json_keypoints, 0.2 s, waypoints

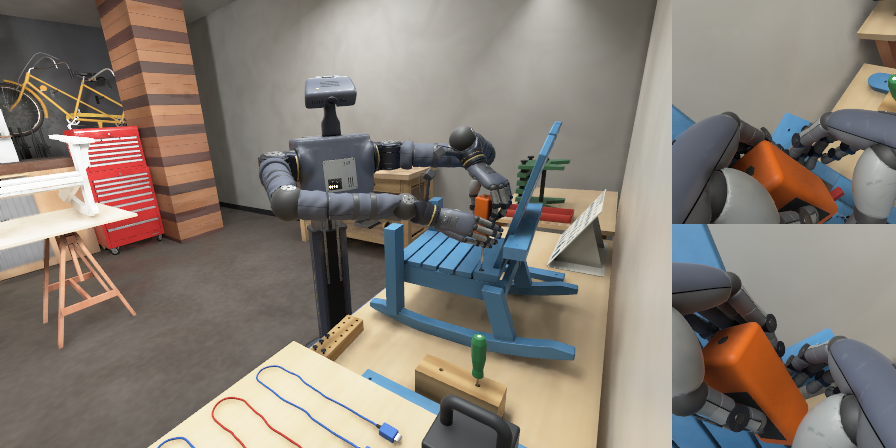R 558 245 358, -15 89 -44, 99 16 0, 76, tips 13 2 124, 21 93 126, 4 93 126, -13 93 122, -28 91 109. L 561 249 394, 2 -1 -100, -100 -9 -2, 35, tips 23 -21 124, 19 -72 125, 3 -71 125, -12 -64 121, -28 -68 109. Base. Camera 1236 -392 664, -91 29 -30, 33 94 -7
{"right": {"points": [575.2, 138.7, 410.6, 510.5, 237.4, 358.0, 605.1, 252.9, 357.9], "thumb": [12.6, 1.8, 124.3], "index": [21.2, 92.8, 125.8], "middle": [4.4, 92.5, 125.8], "ring": [-12.8, 93.2, 122.1], "little": [-28.1, 90.9, 108.7]}, "left": {"points": [558.2, 249.3, 514.4, 533.0, 246.0, 393.9, 588.0, 251.1, 394.9], "thumb": [23.1, -21.3, 124.4], "index": [19.0, -72.0, 125.4], "middle": [2.5, -70.9, 124.9], "ring": [-12.3, -64.4, 120.8], "little": [-27.6, -67.5, 109.1]}, "base": [0.0, 0.0, 0.000]}

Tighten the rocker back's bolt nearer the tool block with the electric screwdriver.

{"right": {"points": [575.2, 138.5, 410.3, 507.4, 236.7, 357.8, 608.2, 253.2, 357.8], "thumb": [13.9, -1.6, 124.5], "index": [21.0, 95.5, 125.6], "middle": [3.9, 95.5, 125.7], "ring": [-12.2, 96.6, 121.4], "little": [-28.1, 96.0, 106.3]}, "left": {"points": [558.8, 248.5, 514.2, 540.7, 246.0, 393.9, 581.1, 249.2, 394.6], "thumb": [8.9, -49.3, 114.9], "index": [20.3, -56.4, 121.5], "middle": [4.5, -61.8, 121.9], "ring": [-11.6, -62.3, 120.8], "little": [-27.7, -67.3, 109.1]}, "base": [0.0, 0.0, -0.001]}
